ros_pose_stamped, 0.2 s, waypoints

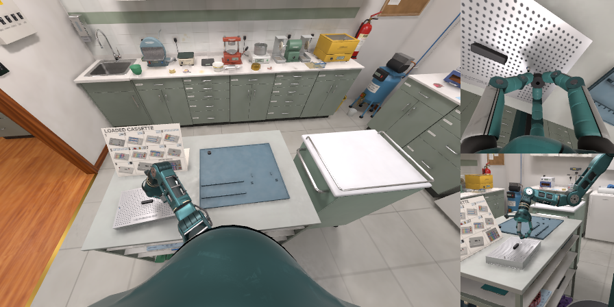R 420 355 76, 0 -1 -100, 18 -98 1, 18, tips 0 -16 152, 16 9 152, -15 9 152. Base. Camera 106 3 828, 63 2 -78, 3 -100 0
pose: {position: {x: 0.4198, y: 0.3552, z: 0.0759}, orientation: {x: 0.996, y: 0.093, z: 0.000, w: 0.005}}
gripper: {position: 0.0179}
thumb: {thumb_x: 0.0000, thumb_y: -0.0164, thumb_z: 0.1518}
index: {index_x: 0.0156, index_y: 0.0090, index_z: 0.1521}
middle: {middle_x: -0.0150, middle_y: 0.0087, middle_z: 0.1520}
base: {forward: 0.0000, left: 0.0000, turn_left: 0.000}

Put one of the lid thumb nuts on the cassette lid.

pose: {position: {x: 0.4172, y: 0.3744, z: 0.0767}, orientation: {x: 0.992, y: 0.123, z: 0.000, w: 0.001}}
gripper: {position: 0.0030}
thumb: {thumb_x: 0.0000, thumb_y: -0.0023, thumb_z: 0.1449}
index: {index_x: -0.0042, index_y: -0.0019, index_z: 0.1403}
middle: {middle_x: 0.0032, middle_y: -0.0023, middle_z: 0.1410}
